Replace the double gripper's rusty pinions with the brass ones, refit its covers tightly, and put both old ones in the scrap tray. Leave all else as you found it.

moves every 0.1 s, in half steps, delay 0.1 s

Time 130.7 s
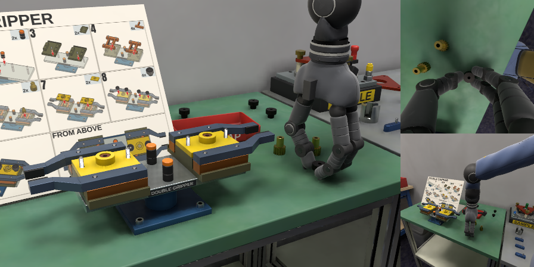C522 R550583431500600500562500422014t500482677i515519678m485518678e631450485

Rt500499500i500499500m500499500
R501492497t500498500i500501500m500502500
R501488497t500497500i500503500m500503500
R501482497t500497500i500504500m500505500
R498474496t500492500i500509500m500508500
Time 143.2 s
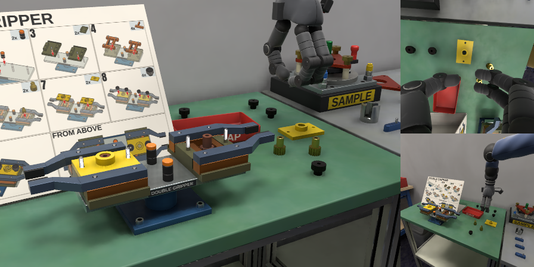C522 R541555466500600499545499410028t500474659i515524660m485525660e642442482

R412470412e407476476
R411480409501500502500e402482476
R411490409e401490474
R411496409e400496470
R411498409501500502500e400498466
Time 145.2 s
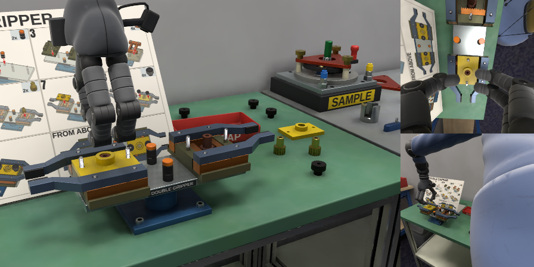C522 R468554394500600500544500410028t500474659i515524660m485525660e562440444

R499514498
R499528498
R501536497
R501532497
R500522496
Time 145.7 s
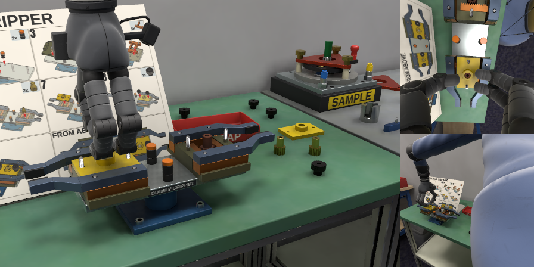C522 R468561394500600500545500410028t500474659i515524660m485525660e560444445

R500514496
R501506497
R501502497
hold
hold
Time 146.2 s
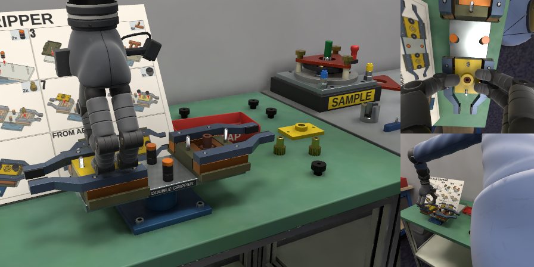C522 R468564394500600500545500410027t500474658i515524660m485525660e559446446

Rt500505500i500496500m500496500
Rt500511500i500489500m500489500
Rt500506498i500496498m500496498
Rt500511494i500492496m500492496
R500498496t500517488i500489492m500489492
Rt500518488i500487492m500487492
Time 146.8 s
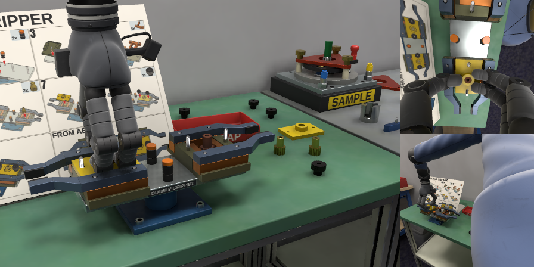C522 R468564395500600500544500410015t500480658i515518659m485519659e559446446

Rt500520488i500485492m500484492
R502498495m500483492
Ri500484492
Rt500520488
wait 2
R500494496
R500490496
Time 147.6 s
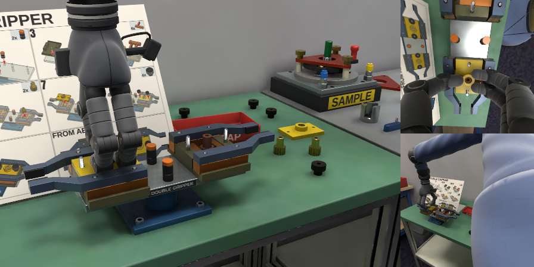C522 R468563395500600500545500410014t500481658i515517659m485519660e559446446

R502482495
R502474495499500498500m500482490
R500468496
R499468494
R500470496
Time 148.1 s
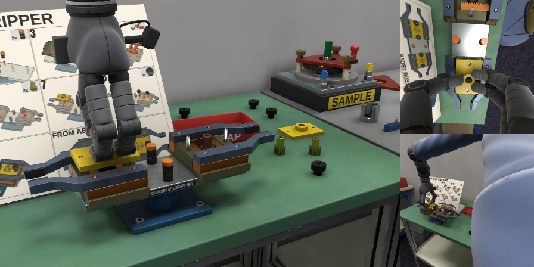C522 R468558395500600499545499411014t500482658i515517659m485519660e561443445

R502472499500500500500t500518489i500486493m500482490
R514474513t500515491i500490494m500485491
R528478528499500498500t500513493i500491496m500486492
R545482549e550490540
R559488567497500499500t500515491i500490495m500484491e564492550
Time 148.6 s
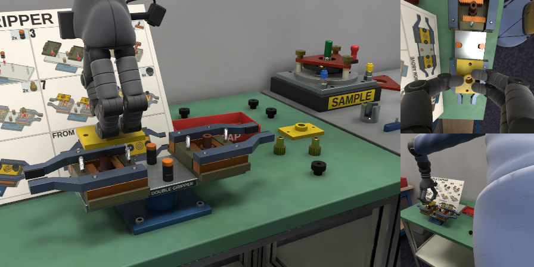C522 R472552399501600499545498411013t500482658i515516659m485520661e568439450

R572492580t500517489i500488493m500483489e578496561
R578494586t500519488i500486492m500481488e584500563
R579496592e586502559
R574496592t500521487i500484491m500479487e585504553
R567498596499500498500i500484492e580506547
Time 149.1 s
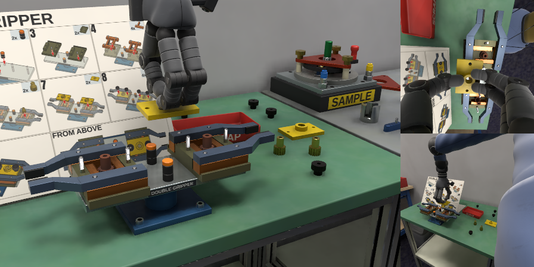C522 R492551422500600497545498411013t500482658i515516659m485520661e593439466

R561498601e575506541
R552496606e567508535
R543496611501500497500e559508528
R533496613e547510521
R527498614501500497500e539510518
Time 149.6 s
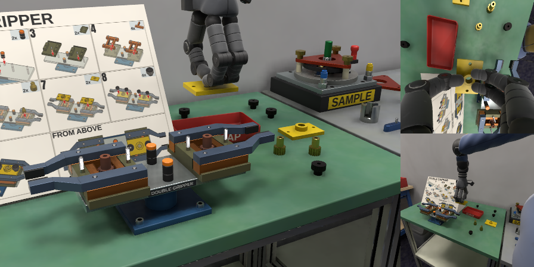C522 R507551452501600496545496411013t500482658i515516660m485520661e612440475

R518498614e525510514
R510498616e513510512
R505502616501502497500e500514509
R504510617e491520509
R501528612502500499500e486528512
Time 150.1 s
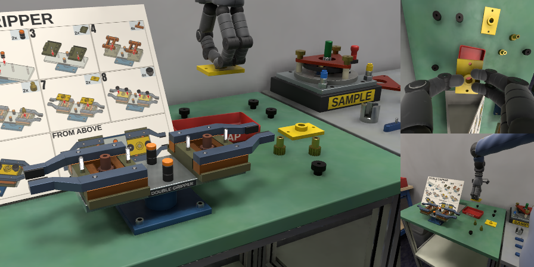C522 R511552484502600495544494411013t500482658i515516660m485520661e616443478

R501544603e481536516
R500562583e480544519
R501576563503500501500e480552522
R500580540e483552520
R498576521
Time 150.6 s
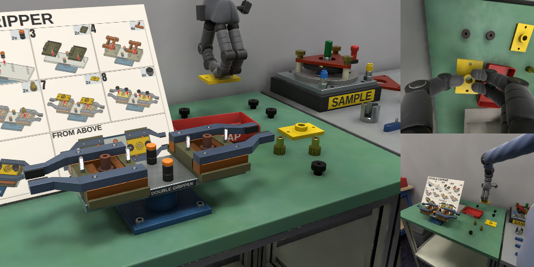C522 R512568508503600494545494411013t500482658i515516660m485520661e612454483

R497564508
R498552501
R501536497
R501522497
R500512496m500478486
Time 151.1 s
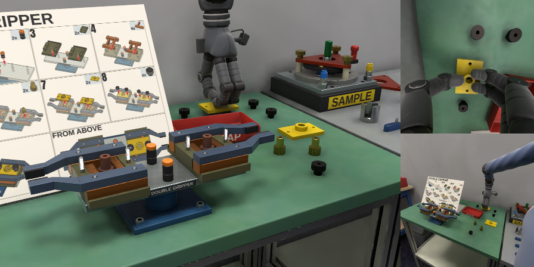C522 R512583511502600495545495411013t500482659i515516660m485520661e610462486

R500506496
hold
hold
R499498498503500501500t500516490i500488494m500483490
R501498497506500504500t500506497i500496498m500494497
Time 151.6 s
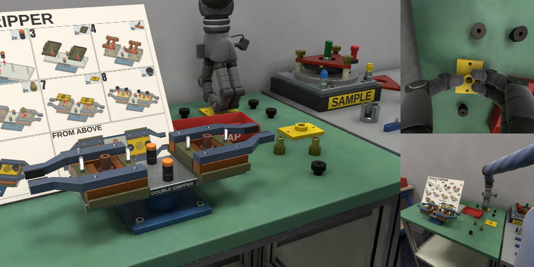C522 R511585511502600496545495411013t500482659i515516660m485519661e610463486

R501498497506500504500t500499500i500501500m500501500
R501496497506500504500t500498500i500502500m500502500
R498494496t500496500i500504500m500504500
R500490496t500496500i500505500m500505500
R500482496t500494500i500508501m500505500
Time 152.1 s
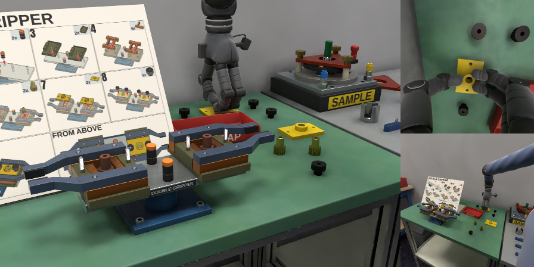C522 R512584511500600500545500410020t500478659i515519660m485523661e613462487

R500472496i500505501m500502500
R500460496
R499452498t500499500i500501500m500499500e497478490
R499448498e496474488
R499454498
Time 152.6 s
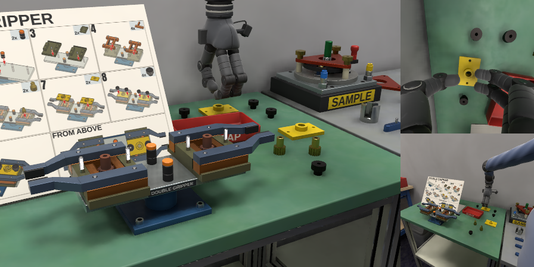C522 R512574511500600500545500410028t500474659i515524660m485525661e614456485

R499470498
hold
hold
R501498497
hold
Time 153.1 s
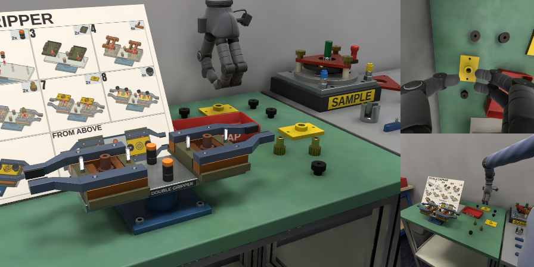C522 R511571511500600500545500411028t500474659i515524660m485525661e614454484

Rt500493508i500508507m500507507
Rt500475517i500528517m500528517
Rt500449520i500551519m500551519
Rt500444510i500557510m500557510
Rt500459501
Rt500479496i500520497m500520497
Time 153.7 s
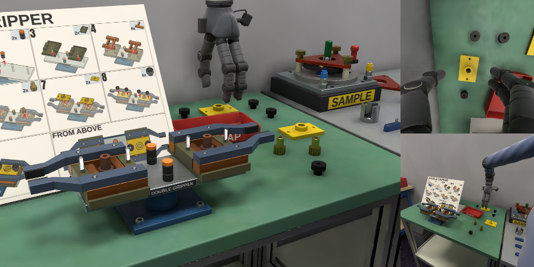C522 R512571511500600500545500411135t500421679i515578680m485579681e614454484

Rt500492498
hold
R500494496t500505500i500496500m500496500
R500478496t500513500i500488500m500488500
R500458491i500488500
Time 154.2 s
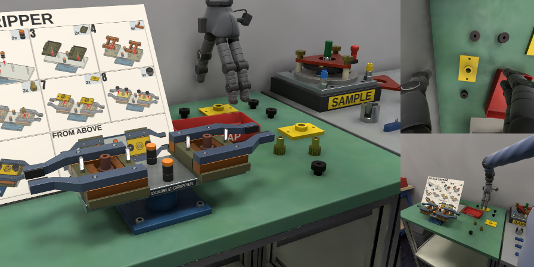C522 R512569511500600500545500411148t500414677i515585678m485585679e614453483

R501436475t500510500i500489500m500490500
R501426454t500507500i500489500m500490500
R505430426t500506500i500488500m500489500e512460480
R505442401t500506500i500489500m500490500
R504460385t500506500i500489500m500490500
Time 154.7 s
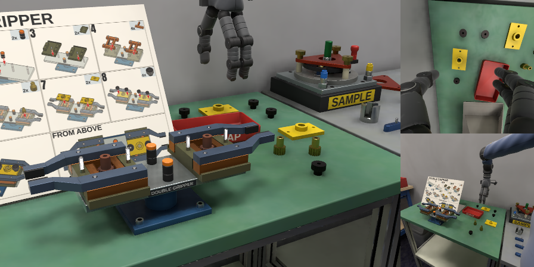C522 R512554499499600500545501410120t500426677i515568678m485569679e618445480

R505474378t500507500i500488500m500489500
R504488377t500508500i500488500m500489500e501488493
R504494372t500508500i500488500m500489500e493488490
R500496372t500509500i500488500m500489500e482492491
R491498372t500509500i500488500m500489500e470496490
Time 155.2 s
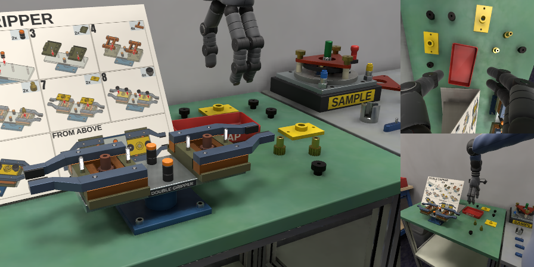C522 R513549462500600501545501411090t500438677i515549678m485553679e619438476

R480498373t500509500i500488500m500488500e457496486
R470500376t500509500i500488500m500488500e443498480
R458500378498500501500t500509500i500488500m500488500e431498475
R447500383t500511500i500488500m500487500e421500468
R436498391t500512500i500488500m500487500e413502461
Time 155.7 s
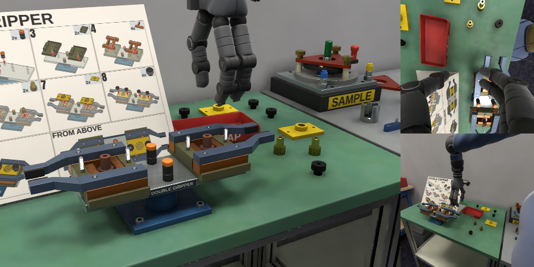C522 R504549430500600501544501410059t500452677i515532678m485536679e602435468

R425498397t500512500i500488500m500487500e407504453
R417498408t500513500i500493500m500487500e405506450
R414500416t500513500i500494500m500494500e406510447
R415502422t500513500i500496500m500494500e413512448
R424502431t500513500e423512450
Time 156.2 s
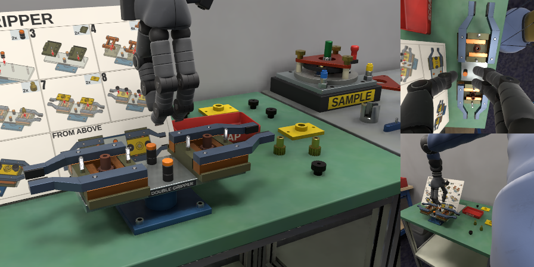C522 R482550406500600500544500410027t500471677i515520678m485521679e576436453

R436504441t500508497i500492497m500491497e435514457
R448506450t500503500i500499500m500499500e448516464
R460512462t500502500e460516474
R473514473m500503501
R486508487
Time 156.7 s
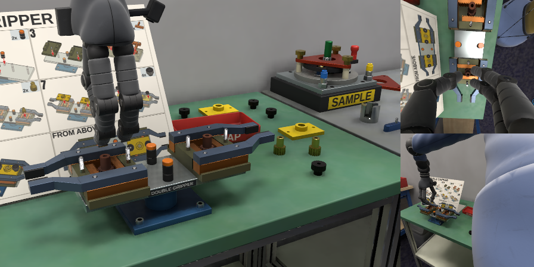C522 R469552395500600500545500410016t500479677i515517678m485517678e564438444

Rt500501500
hold
hold
R500510496
R500524496
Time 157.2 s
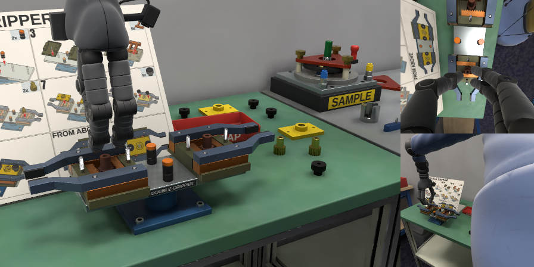C522 R468554394500600500545500410015t500480677i515518678m485518678e562440443

R501528497
R501526497
R501520497
R499512498
R499504498
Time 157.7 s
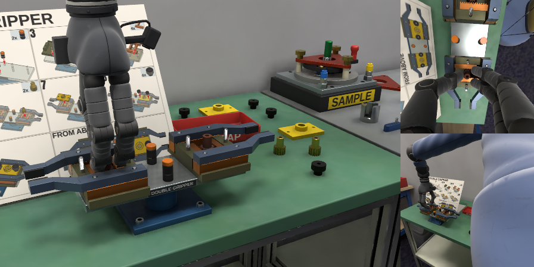C522 R468560394500600500545500410015t500480677i515518678m485518678e560443445

hold
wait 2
Rt500505500i500495500m500495500
R499498498500498500500
R498498501t500505500i500494500m500494500
Rt500501500i500494500m500494500
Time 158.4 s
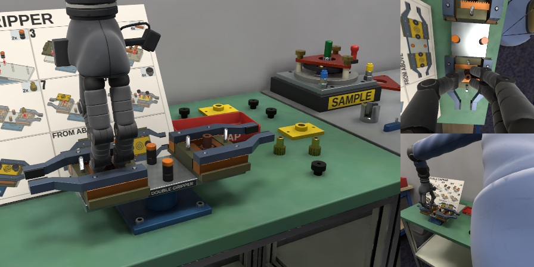C522 R468560395500600500545500411008t500484677i515514678m485515678e560444445

R499498498t500499500i500494500m500494500
R499498498i500495500m500494500
Rt500504499i500498499m500498499
Rt500506498i500498498m500498498
hold
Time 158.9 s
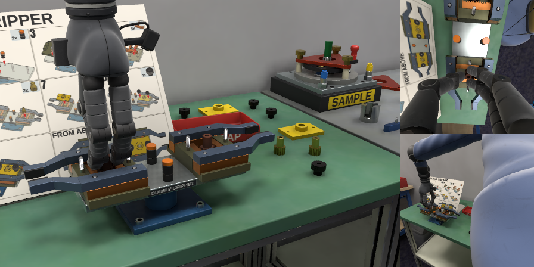C522 R467560395500600500545500411000t500486676i515508678m485509678e560444445

Rt500505499i500498499
hold
hold
R501494497
R501490497
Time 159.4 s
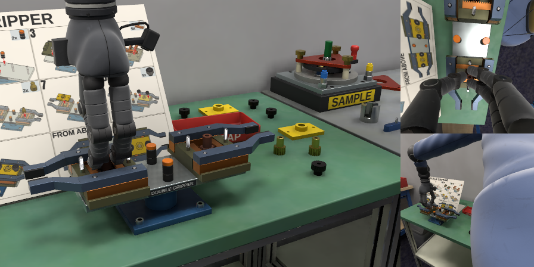C522 R467560395500600500545500411000t500488676i515509678m485509678e560444445

R499484498
R499478498
R501472497
R501468497
R501466497
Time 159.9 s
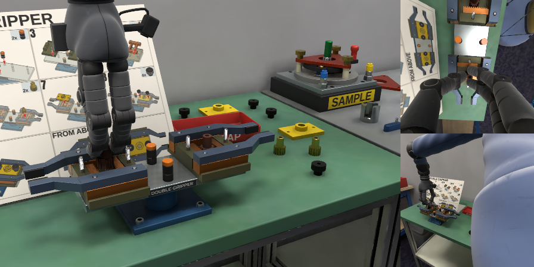C522 R467554395499600500545500411000t500488676i515509678m485509678e562441444

R502464499e505480488
R511464512
R524466528500496500500
R543476554499492498500
R559484576499488498500
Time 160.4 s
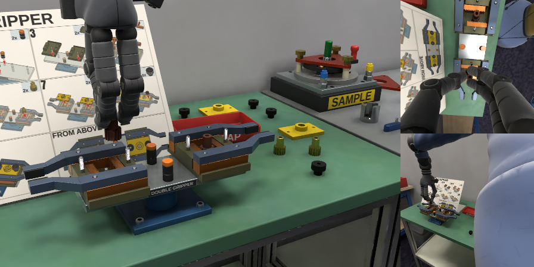C522 R473546402500600500548500412000t500488676i515509678m485509678e570435447

R570488592500486500500e582486555
R576492600502486499500e588488554
R576494600501488497500e586496555
R575496603501488497500e587500552
R572496605502486499500e586498546
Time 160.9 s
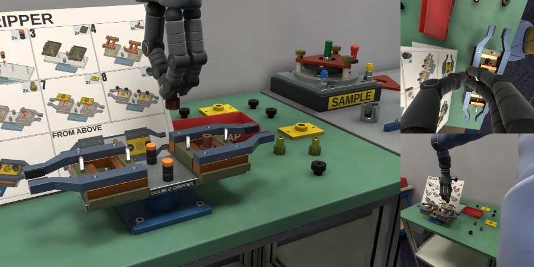C522 R491545426500600500558500418000t500488676i515509678m485509678e589433460

R568498607502486499500e584502542
R563498609501488497500e576504535
R558500614501488497500e569506530
R545504610502486499500e554510526
R533516600502486499500e539516523
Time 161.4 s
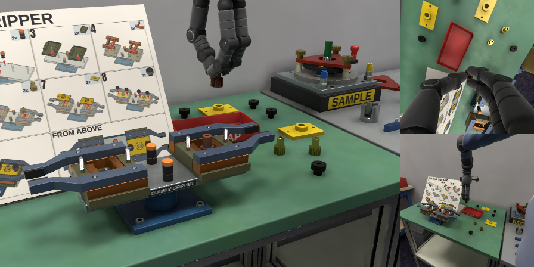C522 R509546460500600499569500427000t500488676i515509678m485509678e615434472

R525540579502488499500e522526525
R518562558502488499500e507536528
R511572535502488499500e498540526
R506570517502490499500e491540522
R502558504e491534518
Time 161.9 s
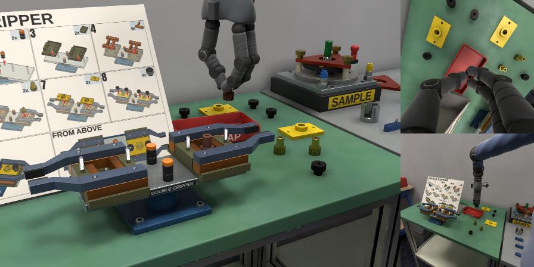C522 R514560475500600499576499435000t500488676i515509678m485509678e618440477

R502542499e494526514
R501522497
R501504497501500502500
hold
hold
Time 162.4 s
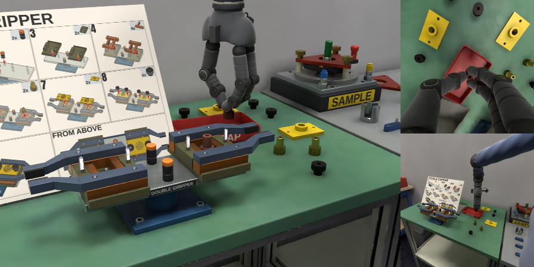C522 R514568475500600500577500436000t500488676i515509678m485509678e617445480

hold
hold
R498496496
R496496497
hold
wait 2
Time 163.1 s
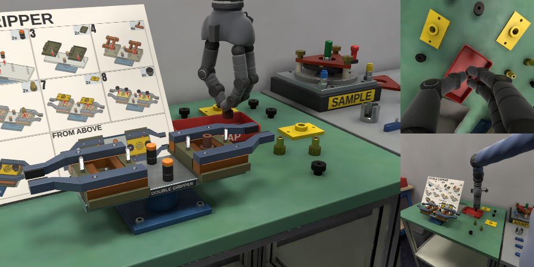C522 R514568475500600500577500436000t500488676i515509678m485509678e617445480

R503512496
R503526496
R501532497
R501530497
R501522497
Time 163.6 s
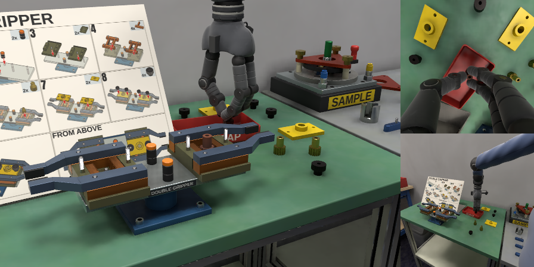C522 R514575475500600500577500436000t500488676i515509678m485509678e616449482

R501514497
hold
hold
hold
Rt500502499i500498499
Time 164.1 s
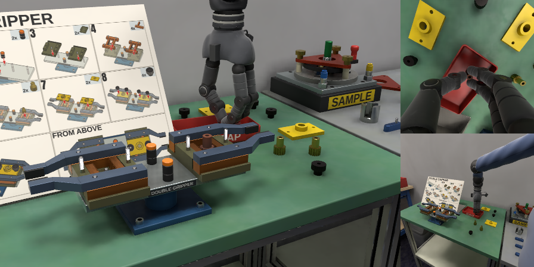C522 R514577475500600500577500436000t500488676i515509678m485509678e615450482

Rt500498500i500503500m500503500
Rt500493500i500509500m500508500
Rt500492500i500510500m500510500
Rt500493500i500510500m500509500
Ri500507500m500507500
Ri500503500m500502500
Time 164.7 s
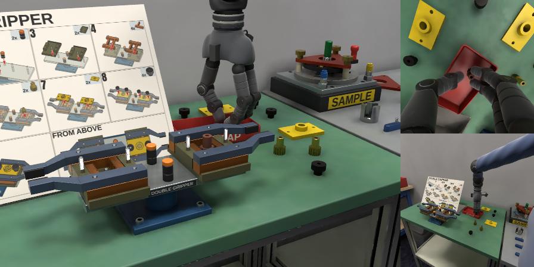C522 R514577475500600500577500436016t500480676i515519678m485519678e615450482

Ri500500501
Ri500498500
hold
Ri500499500m500499501
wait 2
R499490498t500497500i500503500m500503500
R499480498
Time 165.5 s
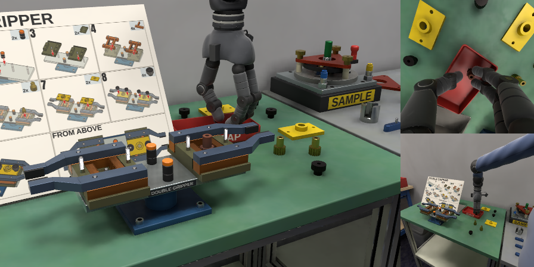C522 R514577476500600500577500436019t500479676i515520678m485520678e615450482

R500470496
R502464495m500501500e504482491
R510464488502506499500
R522466477502512499500
R540476459500518500500
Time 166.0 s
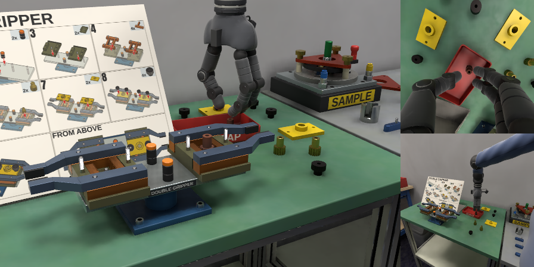C522 R516569473500600500574500432024t500476676i515522678m485523678e619445480

R554482443500522500500
R564490436500522500500e547496508
R565496433500522500500e544498507
R557500440499524498500e539504510
R546504450497522499500e530510510
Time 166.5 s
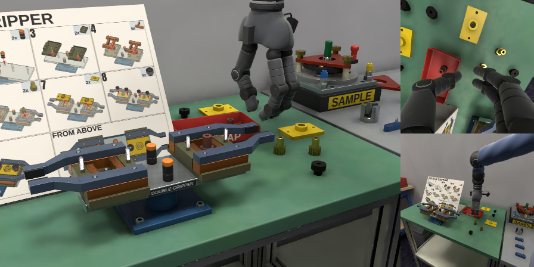C522 R532567457499600501558501418024t500476676i515523678m485523678e631444482

R536510461497516499500
R524512472499510498500
R512508485499506498500
hold
R501498497
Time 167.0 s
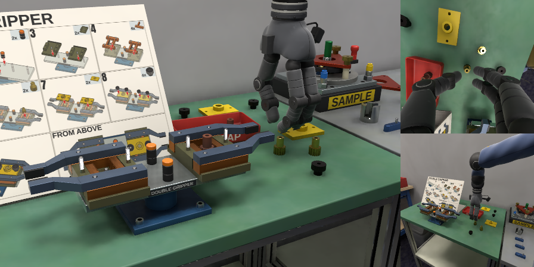C522 R538569451500600500550500413024t500476676i515523678m485523678e634446483

hold
R501500497t500504500i500496500m500495500
R498512501t500505500i500495500
R498526505i500495500m500494500
R498530505t500505500i500495500m500494500
R498530501t500505500i500495500m500494500
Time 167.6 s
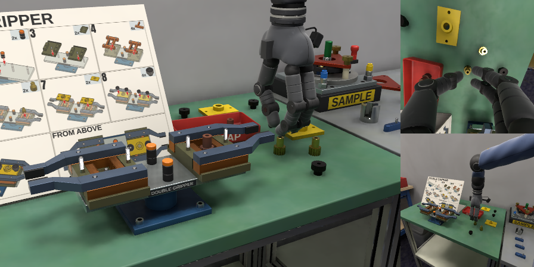C522 R538573453500600500550500413014t500481676i515518678m485517678e633449485

R499522498i500495500m500494500
R501514497t500505500i500495500m500494500
R501506497t500505500i500495500m500494500
Ri500495500m500495500
Rt500501500i500499500m500499500
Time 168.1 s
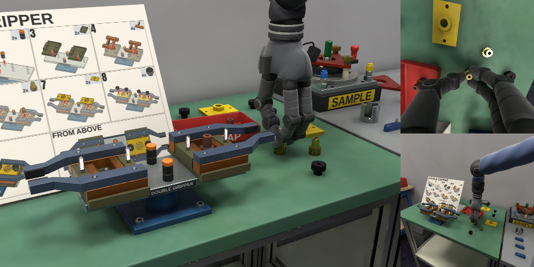C522 R537578453500600500550500413001t500487677i515512679m485509679e632451486

Rt500503498i500497498m500498498
Rm500498498
Rt500505498i500496498m500496498
Ri500496499
Rt500504499
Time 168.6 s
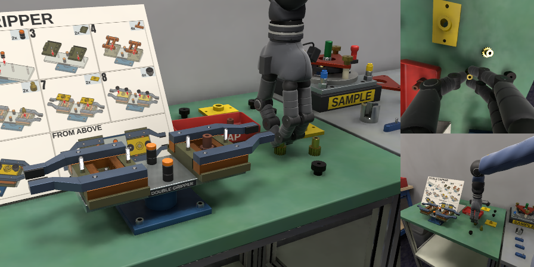C522 R537578453500600500550500413000t500488676i515511678m485508678e632451486

R500494496
R500478496e506488495
R501458497e512476489
R501430497e521466485
R498410496500502500500e523460479
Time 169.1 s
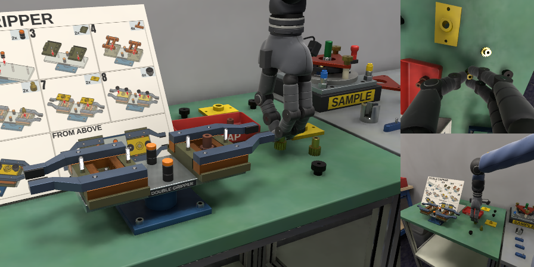C522 R538573453500600500550500413000t500489676i515511678m485507677e634446484

R488398490e513454473
R476396479500502500500e500450469
R456414462
R437436447501502497500
R421464433501502497500e414476468
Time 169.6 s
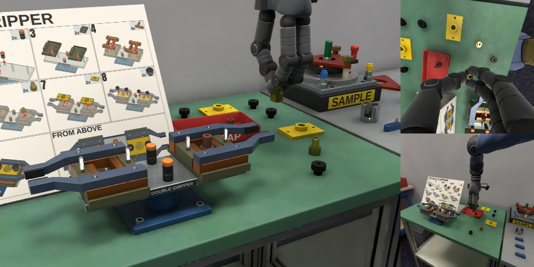C522 R531548447499600500549500413000t500489676i515511678m485507677e630433475

R409482423500502500500e401484465
R404494417e397492465
R406498418500502500500e396500463
R405498416e394504460
R406498418499502503500e401504456
